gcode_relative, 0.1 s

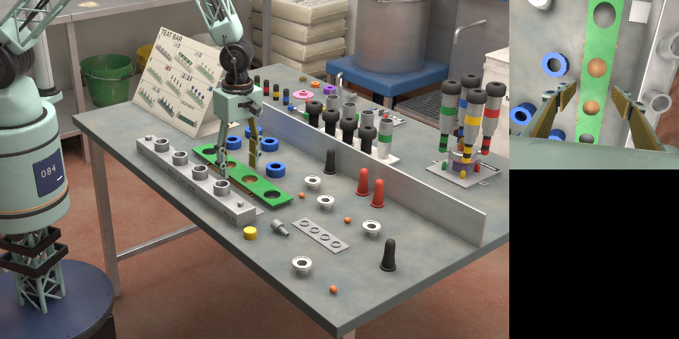R 694 178 40, 0 0 -100, -51 -86 0, 92. Base. Camera 1433 -1360 939, -36 80 -47, 91 41 0

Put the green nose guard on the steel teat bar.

G91 G1 X-0.2 Y-0.1 Z-0.6
